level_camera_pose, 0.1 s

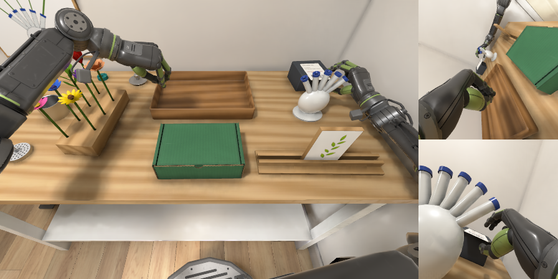R 439 395 616, -34 45 82, -3 -88 47, 42, tips 15 19 124, 24 75 126, 6 76 125, -10 40 66, -21 39 60. L -138 325 490, 24 91 35, -97 24 5, 0, tips 14 -44 122, 24 -49 125, 5 -50 125, -10 -41 61, -22 -40 54. Base. Camera 1286, 0 77 64, 100 0 0
R610599404466545582497412547042t500500500i500500500m500500500r500500500l500500500 L466581373524591535403524505000t500500500i500500500m500500500r500500500l500500500 B500500500

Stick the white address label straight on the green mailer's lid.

R610602404466546582497412547042 L465581373t500499500i500498500l501500500
